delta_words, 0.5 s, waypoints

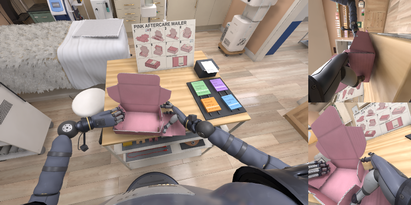R 33 564 318, -89 46 0, -3 -4 100, 96, tips 13 -37 106, 21 109 123, 4 153 102, -13 131 104, -24 83 110. L -177 556 320, 34 57 75, -93 31 18, 17, tips 14 -29 124, 21 -63 125, 6 -60 127, -13 -59 123, -27 -58 109. Base. Head -8 54. Camera 1481, 0 81 59, 100 0 0

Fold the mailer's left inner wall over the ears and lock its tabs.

R left 1 up 6 near 1 tipnear 8 tipleft 1t500500500i500501500r500501500l494504497 L right 4 down 2 near 1 cw 7 tipright 1 open 5t500503500i500497500m500497500r500497500l500497500 B500500500
